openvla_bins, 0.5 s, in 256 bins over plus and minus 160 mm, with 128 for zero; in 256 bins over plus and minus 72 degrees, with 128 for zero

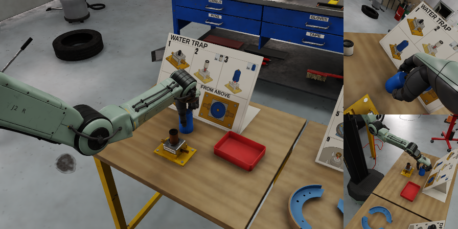R 53 7 1200, 7 78 62, 20 -62 76, 53, tips 19 20 149, 31 92 150, 8 92 150, -14 51 67. Camera 824, -7 -78 -62

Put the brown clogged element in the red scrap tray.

128 124 125 128 128 128 146 128 126 128 128 131 128 128 130 128 128 127 135
